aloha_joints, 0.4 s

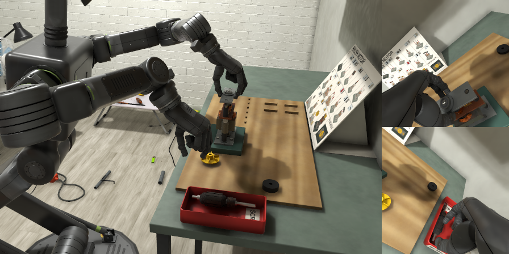R joints 140 66 -120 128 -108 75 -106, 458 -280 134, 0 -1 -100, 98 -19 0, 17, tips 15 24 125, 15 70 125, 6 43 74, -10 40 66, -21 39 59. L joints 108 20 -79 94 65 -86 63, 563 7 183, 4 1 -100, -99 17 -3, 33, tips 14 -22 124, 24 -69 125, 6 -70 126, -10 -43 56, -22 -41 51. Torso joints 194. Base. Camera 452 -1085 601, 0 90 -44, 100 1 2
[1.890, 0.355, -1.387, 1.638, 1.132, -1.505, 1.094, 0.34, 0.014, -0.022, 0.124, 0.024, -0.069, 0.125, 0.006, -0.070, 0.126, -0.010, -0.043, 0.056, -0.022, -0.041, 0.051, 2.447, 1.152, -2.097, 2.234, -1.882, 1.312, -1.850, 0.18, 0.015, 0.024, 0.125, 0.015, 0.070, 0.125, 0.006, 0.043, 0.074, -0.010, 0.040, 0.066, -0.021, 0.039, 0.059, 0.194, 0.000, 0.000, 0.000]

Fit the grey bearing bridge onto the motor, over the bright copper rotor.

[1.901, 0.361, -1.413, 1.647, 1.137, -1.486, 1.107, 0.19, 0.017, -0.044, 0.118, 0.022, -0.058, 0.122, 0.006, -0.059, 0.122, -0.011, -0.042, 0.056, -0.021, -0.041, 0.052, 2.456, 1.153, -2.092, 2.235, -1.874, 1.319, -1.854, 0.18, 0.015, 0.024, 0.124, 0.015, 0.070, 0.125, 0.006, 0.043, 0.074, -0.010, 0.040, 0.066, -0.021, 0.040, 0.059, 0.191, 0.000, 0.000, 0.000]
